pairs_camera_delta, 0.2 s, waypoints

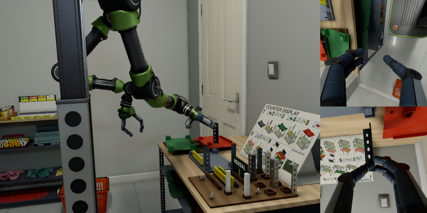R 280 99 1448, 85 49 22, -18 -13 98, 0, tips 0 -7 145, 12 8 146, -12 8 146. L -131 135 1481, 40 90 16, -91 41 -7, 42, tips 0 30 146, 12 -29 147, -12 -29 147. Base. Camera 474, -3 -99 -14

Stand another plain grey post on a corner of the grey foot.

R: position x=-4 y=+19 z=+12 rotation rx=+0.1 ry=-0.3 rz=+0.2 grip=+1 thumb thumb_x=+0 thumb_y=+11 thumb_z=-5 index index_x=+0 index_y=-9 index_z=-4 middle middle_x=+0 middle_y=-9 middle_z=-4 | L: position x=+0 y=+0 z=+0 grip=+1 thumb thumb_x=+0 thumb_y=+0 thumb_z=+0 index index_x=+0 index_y=+0 index_z=+0 middle middle_x=+0 middle_y=+0 middle_z=+0 | base forward=+0 left=+0 turn_left=+0.0
